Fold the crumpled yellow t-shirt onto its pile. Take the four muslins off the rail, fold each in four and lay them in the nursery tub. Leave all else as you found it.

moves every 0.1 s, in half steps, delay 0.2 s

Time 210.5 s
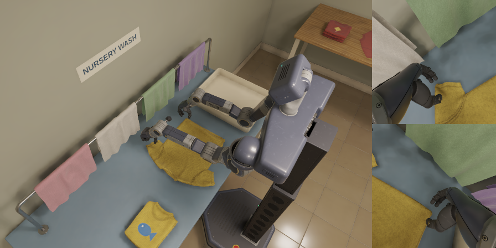C552 R503836529514598490420517558039t515520624i524574625m506574625r490540566l479539559e590790489 L452836479506600496581493441039t515480624i524426626m506426625r490460566l479461559e536782424

R500500500
hold
L500500500
hold
hold
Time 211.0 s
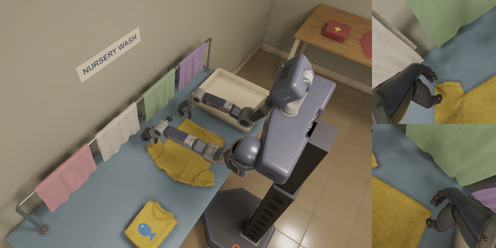C552 R503836529514598490420518558039t515520624i524574625m506574625r490540566l479539559e589790489 L452836479506600496581493441039t515480624i524426626m506426625r490460566l479461559e536781424

hold
hold
R500512500 L500512500498496500500
R498524500 L498524502498492498500
R496530497 L498528502500490498500
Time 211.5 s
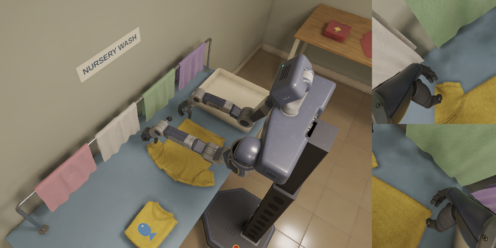C552 R504837529514598490420517558039t515520624i524574625m506574625r490540566l479539559e590790489 L452837480506600496581493442039t515480624i524426626m506426625r490460566l479461559e536781424

R496530497502500502500 L497528504500490500500
R498528498 L497528504498492500500
R500528498 L498528502498492498500
R498528500 L498528502498490498500
R498526500502500502500 L497526504500492500500
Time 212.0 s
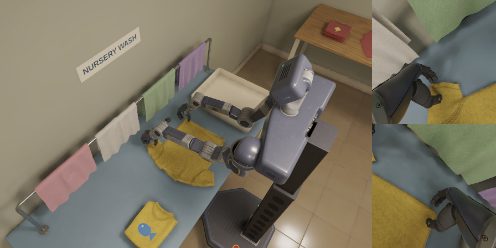C552 R502846529514599490420517558039t515520624i524574625m506574625r490540566l479539559e589790488 L451846481508600495586490450039t515480624i524426626m506426625r490460566l479461559e532779425

R498516500 L500514500500496500500
L502502498500498500500
hold
Ri500502500
hold
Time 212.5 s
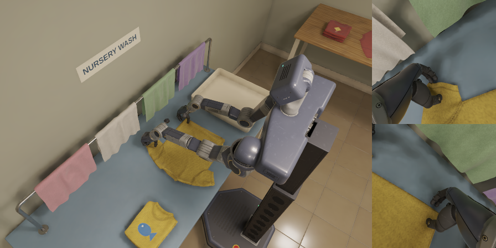C552 R502849529512599491420515558039t515519624i523573625m506574625r490540566l479539559e589790488 L451849481509599495588490454039t515480624i524426626m506426625r490460566l479461559e530778425

Ri500502500
Ri500503501
L502496498
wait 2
Ri501504500
hold
Rt500505500i501496500m500496500 Lt500495500i500506500m500505500
Ri500497500
Rt500505500i500496500m500496500 Lt500495500i500506500m500505500
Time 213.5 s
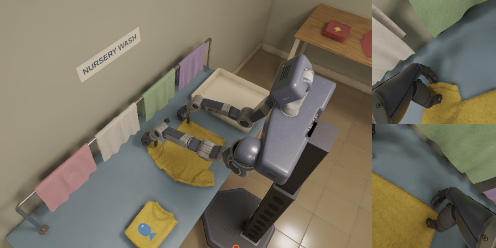C552 R502849529512599491420515558039t515520624i524573625m506574625r490540566l479539559e589790488 L451849481509599495588490454039t515480624i524427626m506426625r490460566l479461559e530778425

R505502497t500504500i500496500m500496500 Lt500496500i500506500m500505500
Rt500504500i500496500m500496500 L503498496t500496500i500506500m500505500
Rt500504500i500496500m500496500 Lt500496500i500506500m500505500
Rt500504500i500496500m500496500 Lt500496500i500506500m500505500
Rt500504500i500496500m500496500 Lt500496500i500506500m500505500
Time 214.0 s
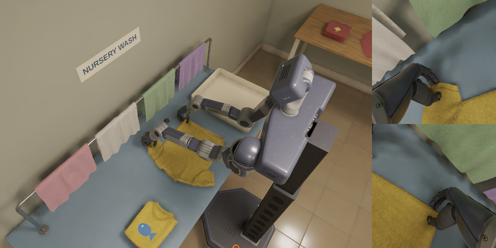C552 R502849529512599491420515558025t515527624i524567625m506567625r490540566l479539559e589790488 L451849481509599495588490454022t515473624i524437626m506435625r490460566l479461559e530778425

Rt500504500i500496500m500496500 Lt499496500i500507500m500505500
Rt500504500i500496500m500496500 Lt499495500i500507500m500505500
Rt500504500i500496500m500496500 Lt500495500i499507499m500505500
Rt500504500i500496500m500495500 Lt500495500i499507498m500505500
Rt500505500i500496500m500495500 Lt500495500m500505500
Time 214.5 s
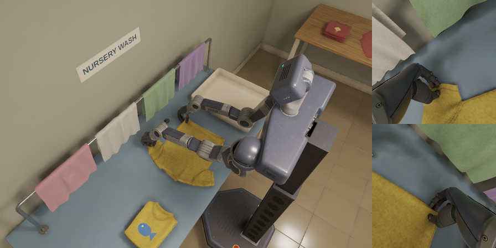C552 R502850529513599491420516558013t515533624i524561625m506561625r490540566l479539559e589790488 L451849481509599495588490454007t515466625i524447626m506443625r490460566l479461559e530778425

Rt500505500i500496500m500495500 Lt500495500m500505500
Rt500505500i500496500m500495500 Lt500494500m500505500
Rt500505500i500496500m500495500 Lt500493500m500505500
Rt500506500i500495500m500495500 Lt501491499m500505499
Rt500507499i500495500m500494499 Lt501493498i500499500m500503498
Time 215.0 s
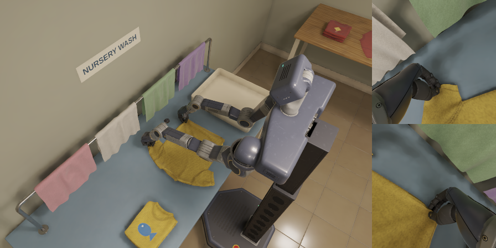C552 R502850529513599491420516558000t515539625i524555625m506553626r490540566l479539559e589790488 L451849481509599495588490454000t514462626i524451625m507449626r490460566l479461559e530778425

Rt500505499i499494499m500494499 Lt501487495i499503499m499507496r500499499
Rt500505498i499495499m500497498 Lt501481493i498507498m498510495r500500497l500500498
Rt501513496i498495498m499494497r500500499l500500499 Lt502478491i497509497m498512494
Rt501520493i497492497m499491495r500500497l500500497 Lt501480492r500500497l501500497
Rt502524491i497491496m499489494l501500497 Lr500500497
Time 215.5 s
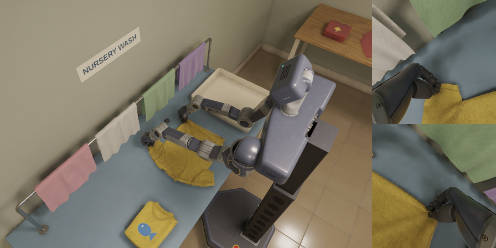C552 R502850529513599491420516558000t515538626i525551626m507552627r490540566l479539559e589790488 L451849481509599495588490454000t516458625i524452625m506449627r490460564l479461558e530778425

Rr500500497 Lr500500497l501499497
Rr500500497l501501498 Lr500500497
Rl501501498 Lr500500497l500500498
Rr500500497l500500498 Ll500500498
Rl500500498 L502500498r499499498
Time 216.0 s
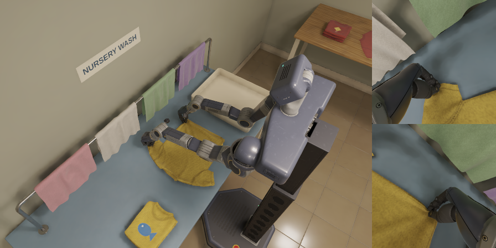C552 R502850529513599491420516558000t515539626i524551626m509552626r490540561l479540555e589790488 L451849481509599495588490454000t516458625i524452625m506450627r491460559l480460554e530778425

Rr500501497l500500498 Ll500499499
Rl500501498 Ll500499499
Lr500499499
R500500498r499501499l500501499 Ll500499499
Rl500501499 Lr500498499
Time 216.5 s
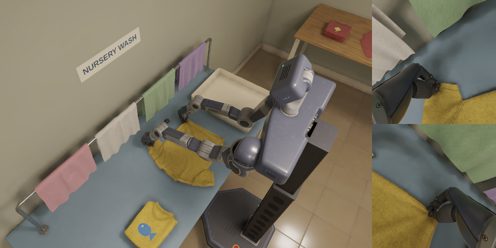C552 R502850529513599491420516558000t515539626i524551626m509552626r490541557l479541552e589790488 L451849481509599495588490454000t516458625i524452625m506450627r490459557l479459552e530778425

Rr499501499 Ll500499499
R502502498r500501499 L500500498
Rr500502499
L502500498
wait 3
R506490497502500502500 L509476493502500502500
R509478493503500505500 L516452488503500505500
